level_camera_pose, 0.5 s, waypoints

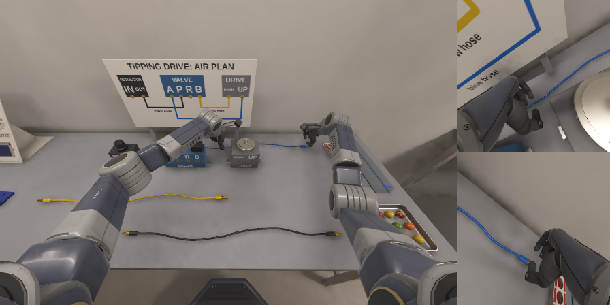R 390 550 608, 5 100 3, 0 -3 100, 14, tips 17 26 107, 17 67 108, 6 43 74, -10 40 66, -22 39 59. L -31 549 578, 12 99 -8, 2 -8 -100, 14, tips 17 -26 107, 18 -67 108, 6 -43 74, -10 -40 66, -22 -39 60. Base. Head 0 46. Camera 587, 0 72 70, 100 0 0
R598638402505600503500497600014t500500500i500500500m500500500r500500500l500500500 L492637394512599492502492400014t500500500i500500500m500500500r500500500l500500500 B500500500 E500500

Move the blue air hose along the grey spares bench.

R597649401505600503502497600014l500500499 L492649398512599493507492401014 E499500
